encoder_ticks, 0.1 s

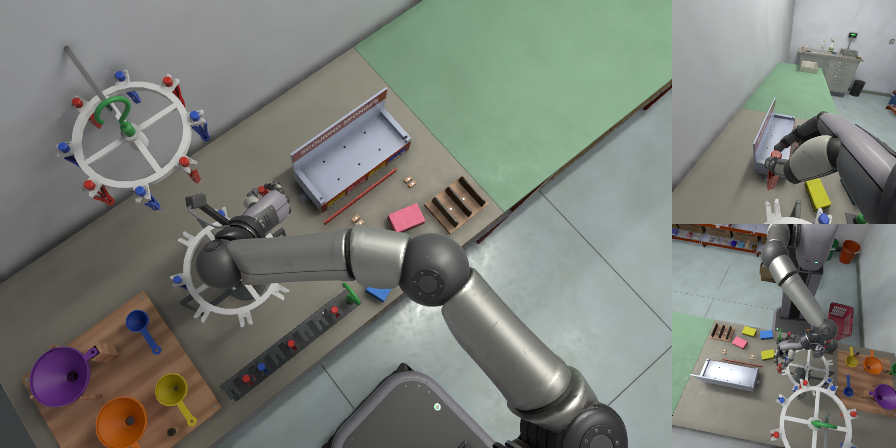R joints 110 6 53 65 77 96 -4, 643 -117 258, 63 -22 -74, -33 -94 0, 3, tips 14 28 104, 14 51 105, 5 37 57, -8 35 51. Torso joints 762. Base. Camera 331 9 1092, 21 -20 -96, -70 -72 0
3301,2119,2652,2782,2919,3137,2000,3,14,28,104,14,51,105,5,37,57,-8,35,51,762,0,0,2048

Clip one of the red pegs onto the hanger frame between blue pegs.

3291,2114,2647,2748,2919,3137,1988,0,15,32,103,14,47,104,5,37,57,-8,35,51,763,0,0,2048
